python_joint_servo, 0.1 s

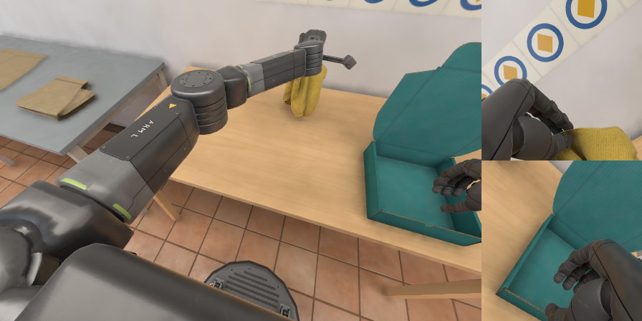R joints 114 86 -104 136 -113 71 -126, 377 -317 202, 0 0 -100, 100 0 0, 26, tips 15 26 124, 21 68 125, 4 67 126, -13 67 122, -28 70 109. L joints 89 -1 -87 37 15 -40 75, 804 3 252, 64 0 -77, -77 1 -64, 0, tips 14 -39 125, 20 -54 126, 4 -51 126, -13 -47 122, -28 -49 109. Torso joints 284. Base. Head 18 51. Camera 87 21 566, 56 20 -80, 32 -95 -2
right.servo_j([1.992, 1.502, -1.809, 2.379, -1.967, 1.246, -2.199])
right.gripper.move(0.026)
right.move_thumb(0.015, 0.026, 0.124)
right.move_index(0.021, 0.068, 0.125)
right.move_middle(0.004, 0.067, 0.126)
right.move_ring(-0.013, 0.067, 0.122)
right.move_little(-0.028, 0.070, 0.109)
left.servo_j([1.553, -0.025, -1.516, 0.653, 0.255, -0.698, 1.316])
left.gripper.move(0.000)
left.move_thumb(0.014, -0.039, 0.125)
left.move_index(0.020, -0.054, 0.126)
left.move_middle(0.004, -0.051, 0.126)
left.move_ring(-0.013, -0.047, 0.122)
left.move_little(-0.028, -0.049, 0.109)
torso.move(0.284)
base.move(0.000, 0.000, 0.000)
head.move(0.322, 0.888)

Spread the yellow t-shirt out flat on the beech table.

right.move_middle(0.004, 0.068, 0.126)
right.move_little(-0.028, 0.069, 0.109)
left.servo_j([1.547, -0.007, -1.517, 0.692, 0.242, -0.718, 1.331])
left.move_thumb(0.019, -0.073, 0.108)
left.move_index(0.019, -0.033, 0.117)
left.move_middle(0.005, -0.041, 0.120)
